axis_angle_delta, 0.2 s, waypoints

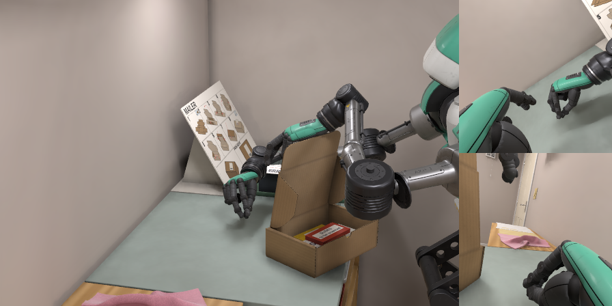R 623 -10 61, -12 69 -71, 54 65 53, 0, tips 14 42 124, 24 48 125, 6 53 125, -10 41 61, -22 40 55. L 504 1 200, 19 0 -98, -98 -1 -19, 96, tips 16 12 122, 24 -106 124, 7 -107 125, -10 -41 66, -22 -39 59. Base. Camera 456 1573 736, 12 -94 -31, -99 -13 -1

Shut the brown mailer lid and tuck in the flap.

right position: 0.0 0.0 0.0; thumb: 0.1 0.4 -0.1; index: 0.0 0.1 0.0; middle: 0.0 0.0 0.0; ring: 0.0 0.0 0.0; little: 0.0 0.0 0.0
left position: -1.7 -0.1 -3.4; rotation: 0.40 0.86 -0.30 0.4; gripper: 9.5; thumb: 0.0 -0.2 0.1; index: 0.0 0.1 0.0; middle: 0.0 0.0 -0.1; ring: 0.0 0.0 0.0; little: 0.0 0.0 0.0
base: 0.0 0.0 0.0
